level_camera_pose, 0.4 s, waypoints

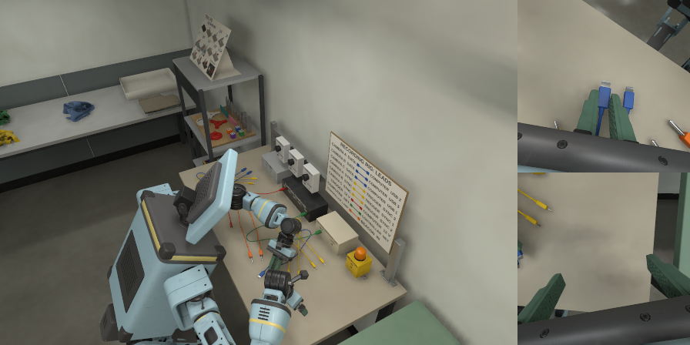R 72 1162 694, 26 94 23, 66 0 -75, 110. L 4 1264 901, -41 76 -50, -77 0 63, 15. Base. Camera 1310, -3 63 78, 100 4 0
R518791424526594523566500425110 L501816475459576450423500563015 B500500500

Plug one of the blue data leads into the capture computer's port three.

L504802486475576441408501540000
